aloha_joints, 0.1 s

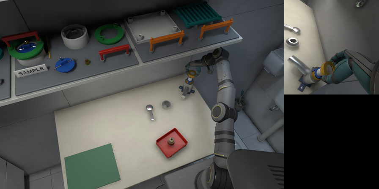R joints 33 66 30 20 5 79 -64, 627 -180 164, 0 0 -100, 78 63 0, 40, tips 13 12 104, 19 64 105, 3 64 105. Torso joints 507. Base. Camera -10 374 1053, 54 -21 -81, -34 -94 1
[0.579, 1.151, 0.527, 0.353, 0.092, 1.379, -1.112, 0.49, 0.013, 0.012, 0.104, 0.019, 0.064, 0.105, 0.003, 0.064, 0.105, 0.507, 0.000, 0.000, 0.000]

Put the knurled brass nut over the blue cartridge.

[0.624, 1.102, 0.536, 0.518, 0.103, 1.279, -1.136, 0.31, 0.014, 0.032, 0.101, 0.018, 0.051, 0.102, 0.003, 0.057, 0.103, 0.507, 0.000, 0.000, 0.000]
